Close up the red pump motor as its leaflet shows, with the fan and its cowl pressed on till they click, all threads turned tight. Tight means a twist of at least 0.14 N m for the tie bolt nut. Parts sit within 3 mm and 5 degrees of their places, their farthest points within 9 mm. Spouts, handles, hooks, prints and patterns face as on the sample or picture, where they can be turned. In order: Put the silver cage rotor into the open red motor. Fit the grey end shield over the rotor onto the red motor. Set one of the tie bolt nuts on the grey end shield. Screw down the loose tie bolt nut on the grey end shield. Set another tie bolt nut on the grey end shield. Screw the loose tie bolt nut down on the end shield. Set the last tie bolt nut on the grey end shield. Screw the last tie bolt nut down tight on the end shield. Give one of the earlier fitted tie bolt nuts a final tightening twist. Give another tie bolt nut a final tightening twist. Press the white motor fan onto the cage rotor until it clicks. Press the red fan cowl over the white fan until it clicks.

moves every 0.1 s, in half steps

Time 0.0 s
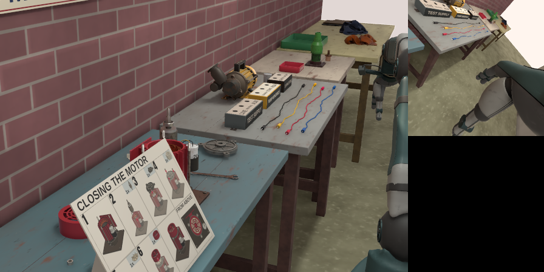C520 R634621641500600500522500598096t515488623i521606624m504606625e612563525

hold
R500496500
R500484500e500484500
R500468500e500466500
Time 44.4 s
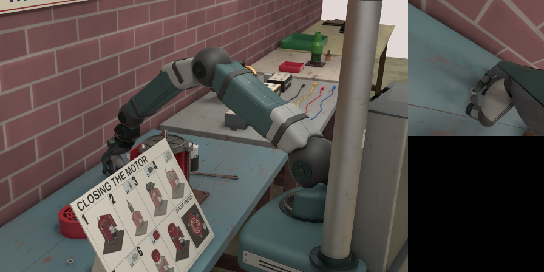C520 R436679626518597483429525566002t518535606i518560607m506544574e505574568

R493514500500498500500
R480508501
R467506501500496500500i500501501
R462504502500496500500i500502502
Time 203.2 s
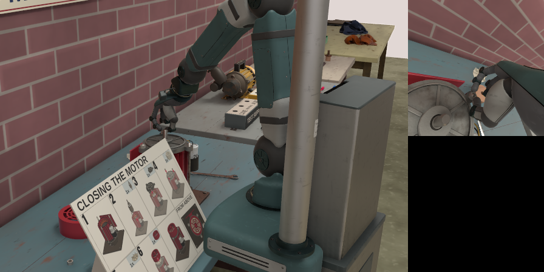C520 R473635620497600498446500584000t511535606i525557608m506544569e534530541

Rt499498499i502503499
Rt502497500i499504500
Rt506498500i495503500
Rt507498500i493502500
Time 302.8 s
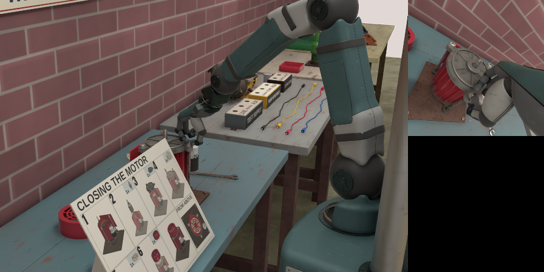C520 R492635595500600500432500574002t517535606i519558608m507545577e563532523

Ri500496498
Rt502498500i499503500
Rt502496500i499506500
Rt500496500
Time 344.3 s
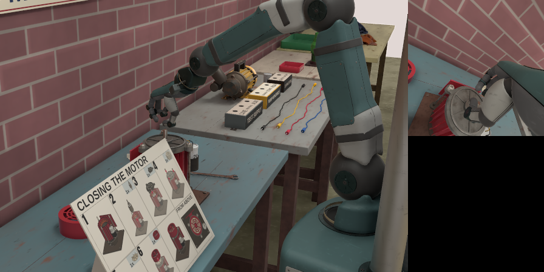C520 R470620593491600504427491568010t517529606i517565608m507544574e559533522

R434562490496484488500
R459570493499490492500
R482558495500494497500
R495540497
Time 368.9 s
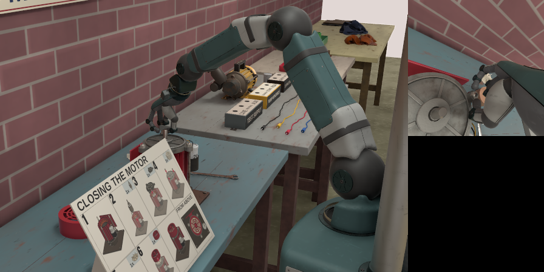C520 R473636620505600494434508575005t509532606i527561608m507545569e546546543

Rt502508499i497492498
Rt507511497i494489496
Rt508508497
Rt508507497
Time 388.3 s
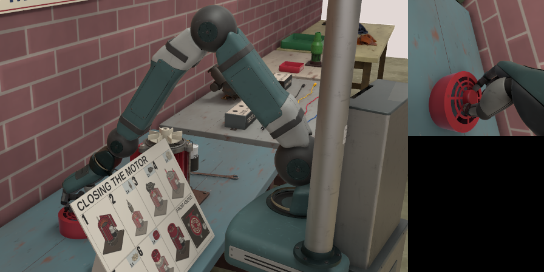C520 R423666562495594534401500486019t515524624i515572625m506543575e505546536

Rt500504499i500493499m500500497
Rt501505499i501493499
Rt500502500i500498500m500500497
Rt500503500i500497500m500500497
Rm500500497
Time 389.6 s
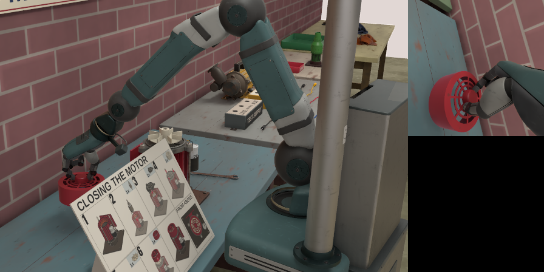C520 R424644563495594534401500487015t515526624i515568625m507544565e521536532

R527400521500506500500t500510498i501490498m500501498
R535404527500508500500
R540408533500510500500
R550416540500512500500
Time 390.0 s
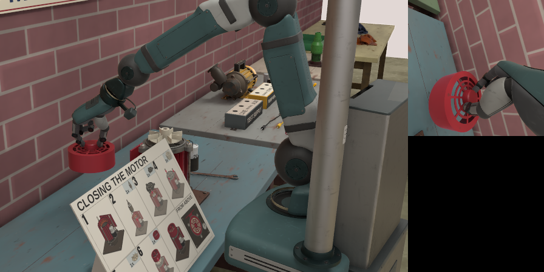C520 R431621568497594534400499493015t515526624i515568625m507545563e536531528

R558424546501514498500
R566434552501516498500
R570444557500518500500
R577456561500520500500
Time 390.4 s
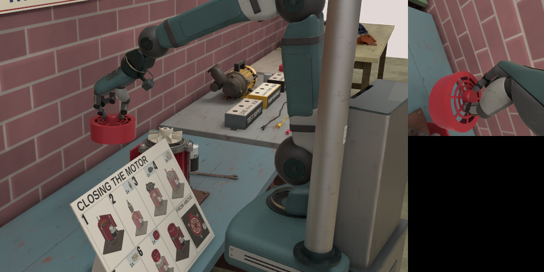C520 R445606578501594535400499504015t515526624i515568626m507545563e548529524

R580462564500522497500
R582470568500524497500
R582478568501524498500
R583496566501524498500
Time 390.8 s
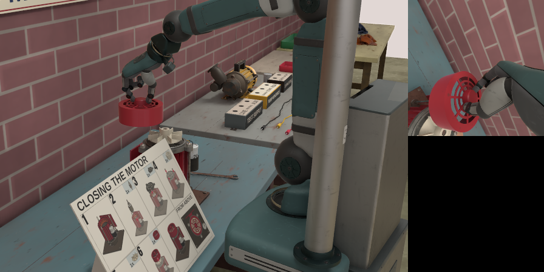C520 R459600589506594534402500519015t515526624i515568626m507545563e556528520

R578514562501524498500
R557534547500518500500
R535546530501510498500
R516536516501504498500
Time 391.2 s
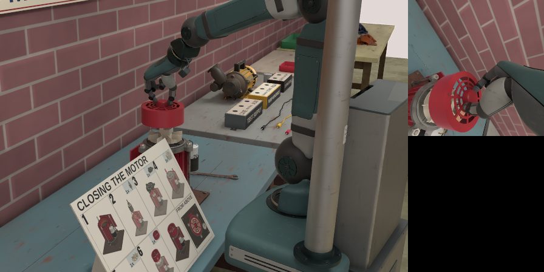C520 R474605600511594532406500533015t515526624i515568626m507545563e557529518

R507514507
hold
R502498501
hold
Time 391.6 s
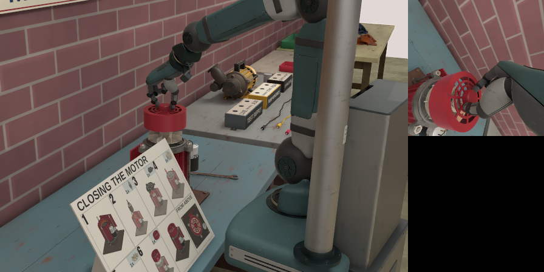C520 R474607601512594533406500534015t515526624i515568626m507545563e557529519

hold
R502514501
R502528501
R502534501
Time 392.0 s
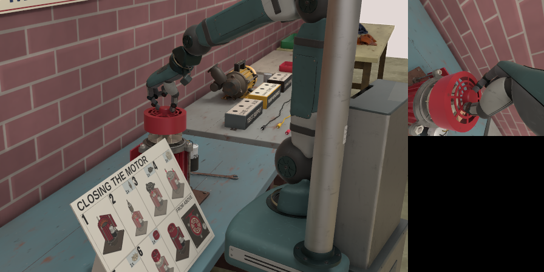C520 R475609601512594533406500534015t515526624i515568626m507545563e556528520

R500530500
R500528500
R500528500
R500526500
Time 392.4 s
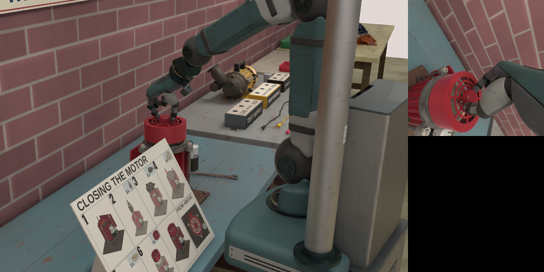C520 R475616601512594533406500534015t515526624i515568626m507545563e554528522

R501522498503498500500t499510497
R500512497508492499500
R500504497512486496500
R501502498512486496500
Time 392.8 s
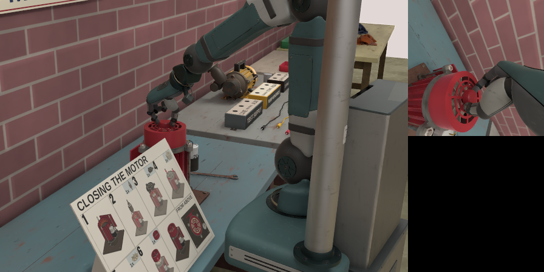C520 R475619601511592537405500530015t515526624i515568626m507545563e554528522

R501500498510488497500
hold
R500500500503498500500
hold
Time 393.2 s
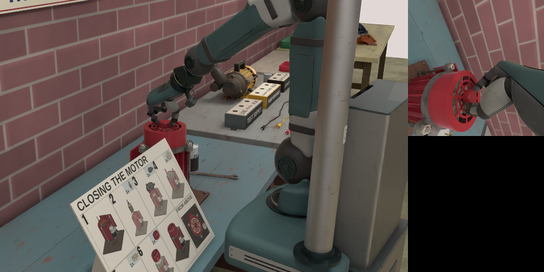C520 R475619601510590543403500523015t515526624i515568626m507545563e554528521

R500500500
Rt500511498i502487497
R500504500t500514497i503485496
R500510500
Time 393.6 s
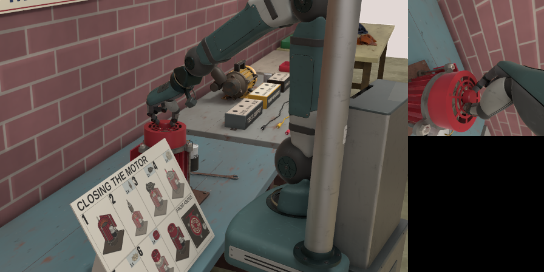C520 R474620601510590543403500523015t514526624i515567625m507545563e554528521

R500514500t500517496i502484495
R500516500
R500516500
hold
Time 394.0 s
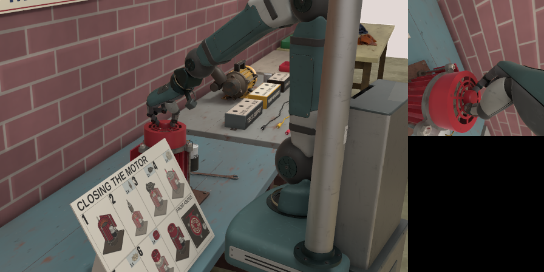C520 R474620601509589544403499523015t513526624i515567625m507545563e554528522

hold
R500518503t503516496
R500522503
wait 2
R500514503
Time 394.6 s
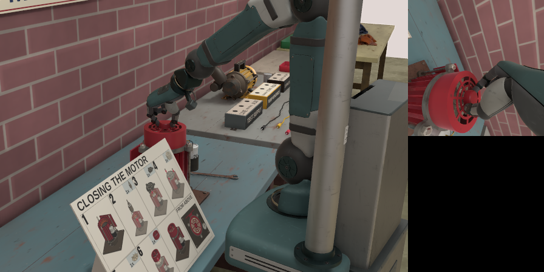C520 R474620601509589544403498523015t513526624i515567625m507545563e554528522

R500506503
R500498503
R500494503
R502494501
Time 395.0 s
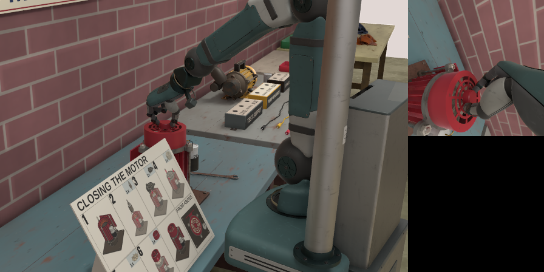C520 R474620601510590543403500523015t515526624i515567625m507545563e554529521

hold
hold
R500500500
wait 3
Rt500510498i501491498
Rt500502500i500498500
Rt500498500i500502500
Rt500496500i500504500
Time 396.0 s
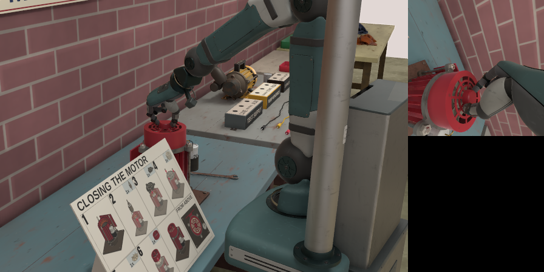C520 R474620601510590543403500523018t515524625i515569625m507545563e554528521

Rt500492500i500508500m500499502
Rm500499505
Rt500496500m500498507
Rm500499507
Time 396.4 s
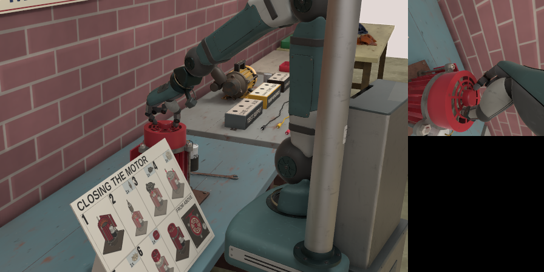C520 R474620601510590543403500523027t515517625i515576625m507544568e554528521

Rm500500506
hold
R500490500t501497500i500503500
R500466500
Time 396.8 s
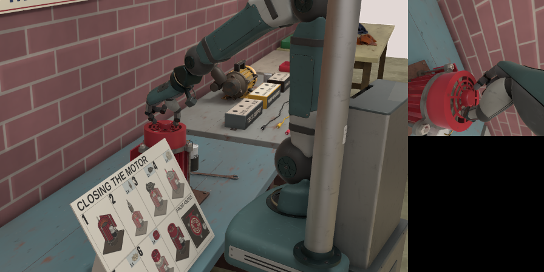C520 R474619601510590543403500523028t515517625i515577625m507544573e554528521

R504442501497504500500m500500501
R514426500491510499500t500499500
R526428501486516500500
R534446500483522500500
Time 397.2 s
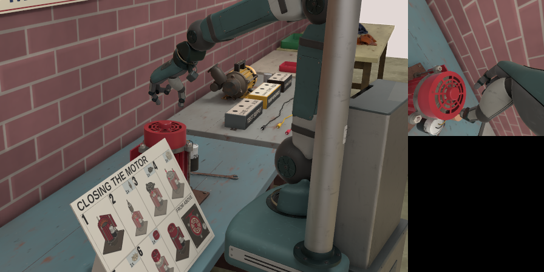C520 R478604600513593535405502531032t515514625i515579625m507544574e559529516

R539464500480526501500
R539476500478526499500
R538482502480526498500
R538484502481526499500
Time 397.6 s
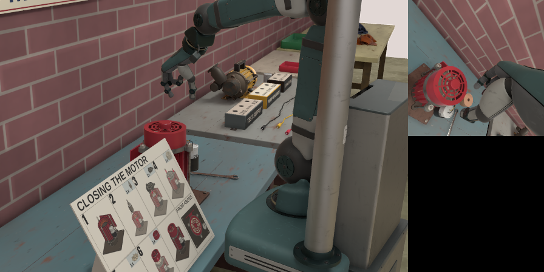C520 R487599599519597518413508548032t515514625i515579625m507544574e561529514

R536486501483524500500
R529488501487520501500
R520492502491514499500
hold
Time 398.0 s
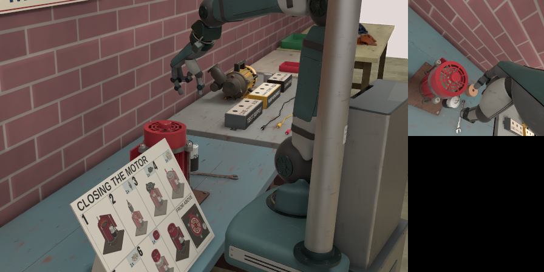C520 R492597599520598507420512558032t515514625i515579625m507544574e561529513

hold
R502500501500500500500
hold
hold
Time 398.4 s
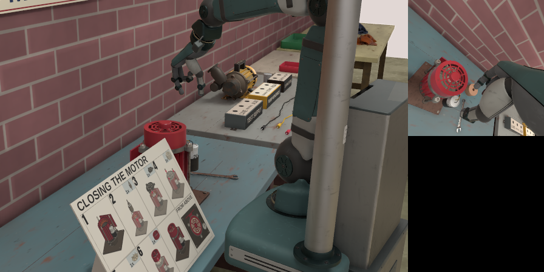C520 R492597599520598507420513558032t515514625i515579625m507544574e561529513

hold
hold
hold
hold
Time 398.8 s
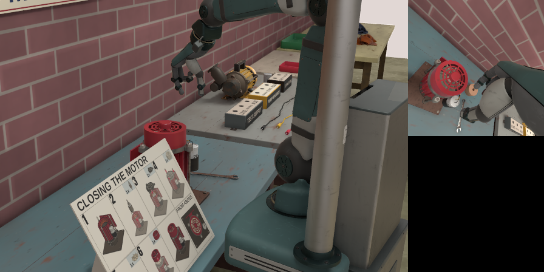C520 R492597599520598507420513558032t515514625i515579625m507544574e561529513

done
